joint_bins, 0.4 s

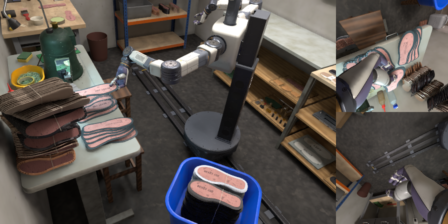R joints 61 106 -66 116 -102 52 31, 467 -562 884, 93 -21 -31, -31 7 -95, 20, tips 15 29 124, 21 65 125, 4 64 125, -12 65 121, -27 68 109. L joints 93 78 -100 100 -140 103 97, 459 644 897, 14 99 -1, 17 -2 99, 0, tips 15 -37 124, 21 -52 126, 4 -52 124, -12 -49 122, -28 -50 109. Torso joints 536. Base. Camera -276 1535 1706, 31 -69 -65, -89 -45 6

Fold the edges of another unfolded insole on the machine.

135 128 122 129 126 129 128 54 128 128 128 128 128 128 128 128 128 128 128 128 128 128 128 128 99 134 80 126 110 111 0 128 128 128 128 128 128 128 128 128 128 128 128 128 128 128 129 128 128 128
